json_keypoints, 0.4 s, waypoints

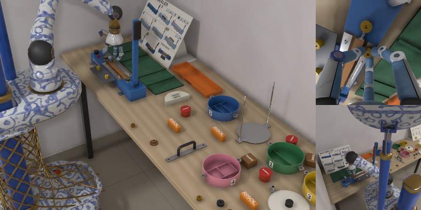R 473 143 73, -9 1 -100, 99 -8 -9, 13, tips 0 -15 146, 11 7 145, -11 10 146. Base. Camera -400 -1761 1245, 42 70 -58, 86 -52 0
{"arm": {"points": [483.5, 142.0, 192.8, 456.6, 144.1, 74.7, 489.4, 141.5, 71.8], "thumb": [0.0, -15.0, 146.4], "index": [11.4, 7.5, 145.5], "middle": [-11.2, 9.7, 145.9]}, "base": [0.0, 0.0, 0.000]}

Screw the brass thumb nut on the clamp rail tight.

{"arm": {"points": [482.0, 142.0, 193.3, 466.2, 150.3, 74.2, 477.6, 134.0, 73.2], "thumb": [0.0, -1.2, 139.7], "index": [-2.9, -2.3, 136.4], "middle": [2.7, -1.8, 136.0]}}
